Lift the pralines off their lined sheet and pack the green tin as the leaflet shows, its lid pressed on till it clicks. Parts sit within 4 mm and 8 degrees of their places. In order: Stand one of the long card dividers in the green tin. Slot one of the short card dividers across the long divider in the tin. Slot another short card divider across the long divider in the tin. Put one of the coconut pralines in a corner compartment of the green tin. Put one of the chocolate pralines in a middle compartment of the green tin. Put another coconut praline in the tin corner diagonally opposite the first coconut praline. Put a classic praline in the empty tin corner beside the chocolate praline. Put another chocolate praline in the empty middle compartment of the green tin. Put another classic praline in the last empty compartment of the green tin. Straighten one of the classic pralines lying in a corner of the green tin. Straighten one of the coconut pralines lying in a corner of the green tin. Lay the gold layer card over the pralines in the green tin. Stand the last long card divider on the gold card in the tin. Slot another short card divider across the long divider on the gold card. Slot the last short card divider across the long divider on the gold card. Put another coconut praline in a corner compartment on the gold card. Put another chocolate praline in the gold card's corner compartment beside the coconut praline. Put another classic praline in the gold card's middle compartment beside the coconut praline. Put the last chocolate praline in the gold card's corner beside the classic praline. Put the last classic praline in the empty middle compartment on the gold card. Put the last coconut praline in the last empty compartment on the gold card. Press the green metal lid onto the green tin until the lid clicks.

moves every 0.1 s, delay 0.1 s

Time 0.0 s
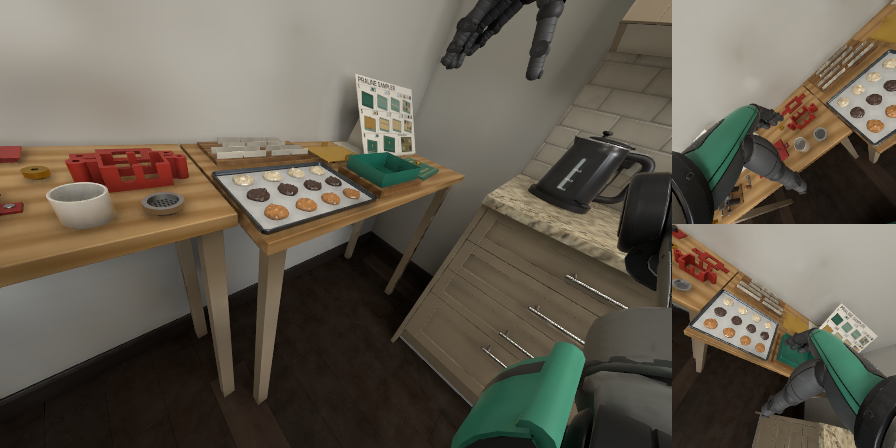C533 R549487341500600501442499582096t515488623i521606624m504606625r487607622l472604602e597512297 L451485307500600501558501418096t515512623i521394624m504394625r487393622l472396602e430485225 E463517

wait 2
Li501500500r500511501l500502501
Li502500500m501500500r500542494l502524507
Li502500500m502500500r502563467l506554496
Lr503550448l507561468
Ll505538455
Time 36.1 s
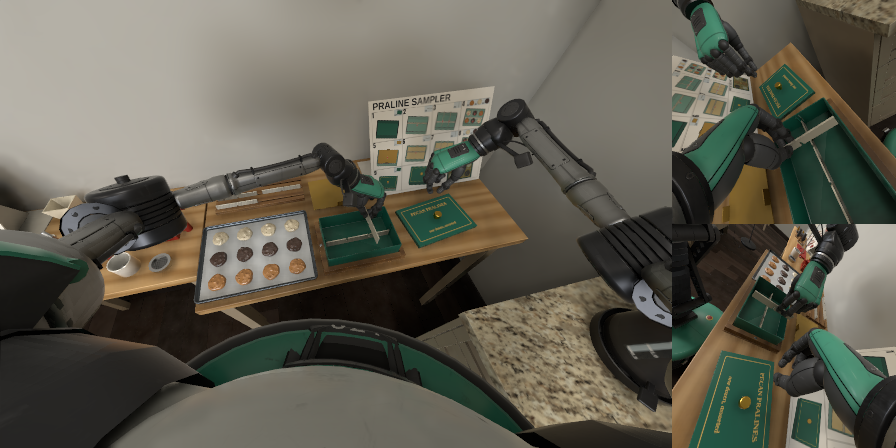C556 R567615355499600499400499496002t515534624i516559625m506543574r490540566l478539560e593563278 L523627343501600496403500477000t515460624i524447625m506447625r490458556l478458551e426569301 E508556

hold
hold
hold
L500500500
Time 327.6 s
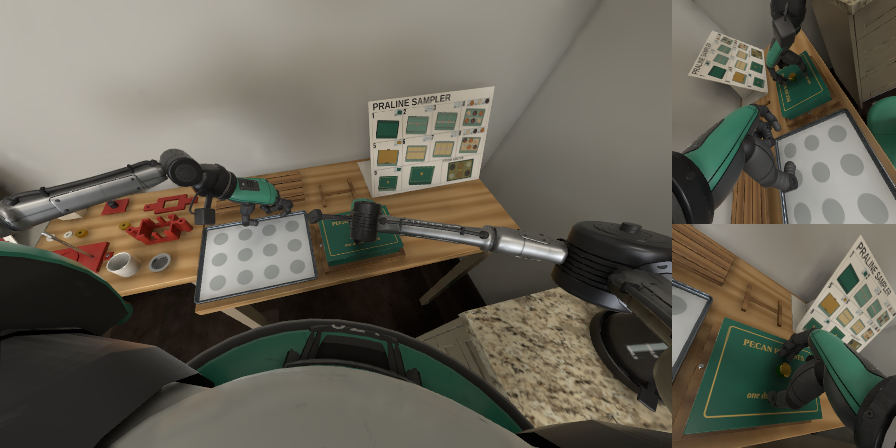C556 R514629335505600504513495599056t513506624i524577626m506578625r490540566l479539560e588568278 L458614329500600500408500461035t515488611i515419612m506456574r490460566l479461560e377549264 E508556

R512471500t502509501e515484500
R528472501e526482492
R540477501e534483483
R546483500e535483478
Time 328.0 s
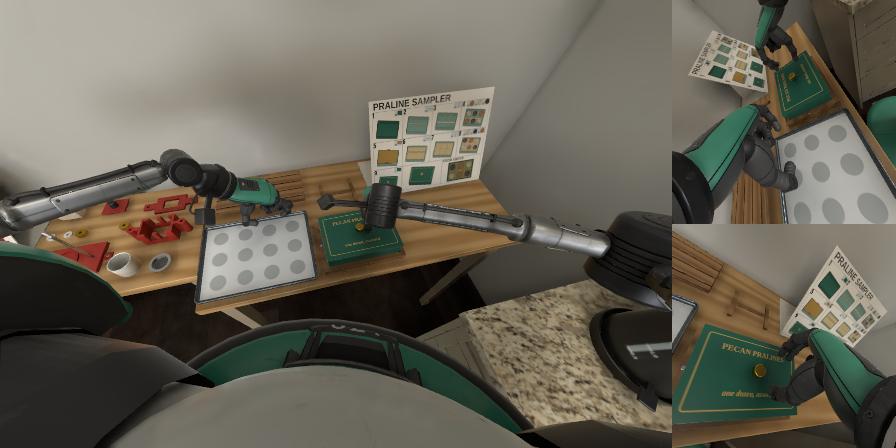C556 R523618335505600504513495599048t515515625i524577626m506578625r490540566l479539560e595562277 L458615330500600500408500461035t515488611i515419612m506456574r490460566l479461560e377549264 E508556

R548486500e535482474
R547487500e532482472
R546488500e529482471
R544488500
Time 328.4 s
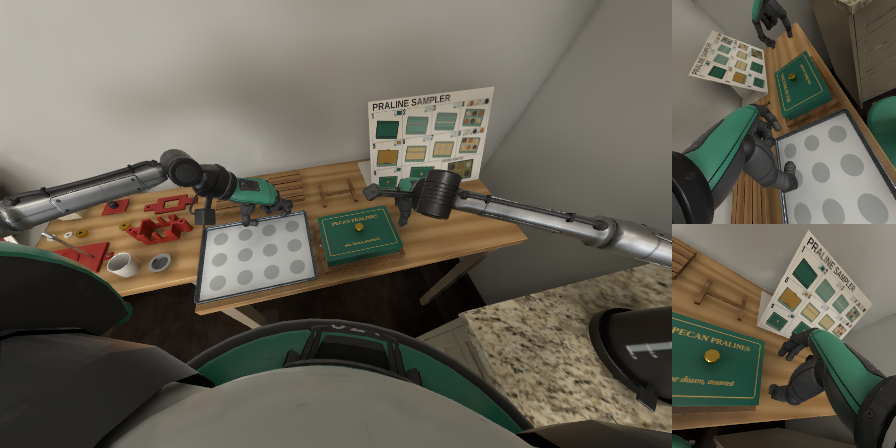C556 R543612335505600504513495599047t515515625i524577626m506578625r490540566l479539560e609555266 L458615330500600500408500461035t515488611i515419612m506456574r490460566l479461560e377549264 E508556

R538489500
R528492500
R517496500
R507498500
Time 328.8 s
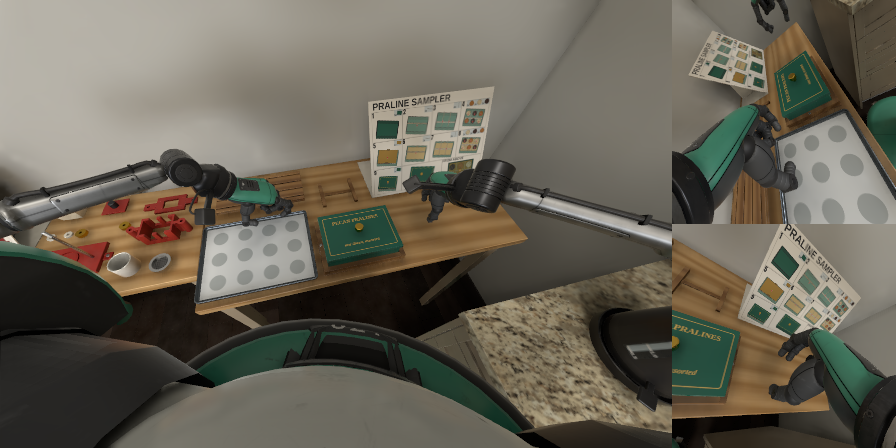C556 R557608335505600504513495599047t515515625i524577626m506578625r490540566l479539560e618549256 L458614330500600500408500461035t515488611i515419612m506456574r490460566l479461560e377549264 E508556

hold
hold
hold
hold
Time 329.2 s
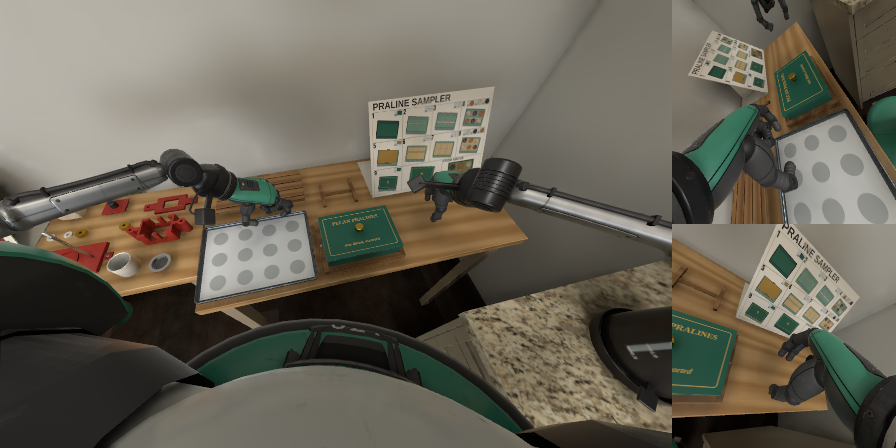C556 R558608335505600504513495599047t515515625i524577626m506578625r490540566l479539560e619548254 L458614330500600500408500461035t515488611i515419612m506456574r490460566l479461560e377549264 E508556

hold
hold
hold
hold
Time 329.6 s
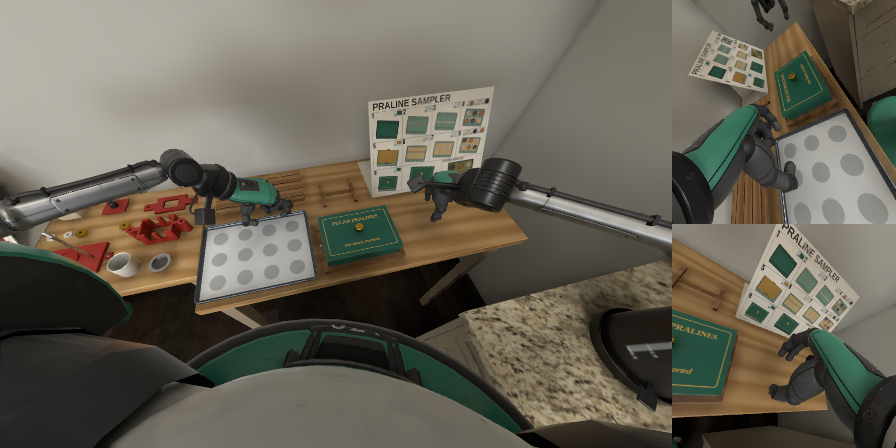C556 R558608335505600504513495599047t515515625i524577626m506578625r490540566l479539560e619548254 L458614330500600500408500461035t515488611i515419612m506456574r490460566l479461560e377549264 E508556

hold
hold
